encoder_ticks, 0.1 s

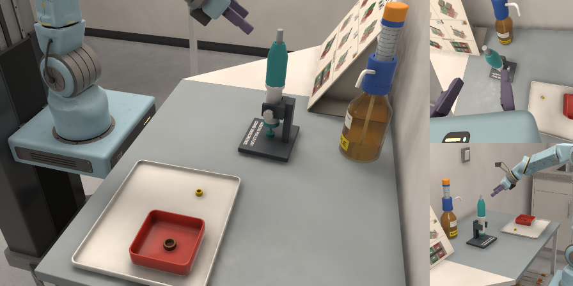R joints 10 0 -14 113 43 46 89, 519 -97 281, 73 25 -64, 32 -95 0, 72. Torso joints 377. Camera 664 -800 544, -22 78 -59, 96 28 0
2167,2045,1889,3337,2538,2576,3064,72,377

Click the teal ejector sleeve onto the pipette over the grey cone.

2175,2024,1883,3323,2493,2610,3087,72,377
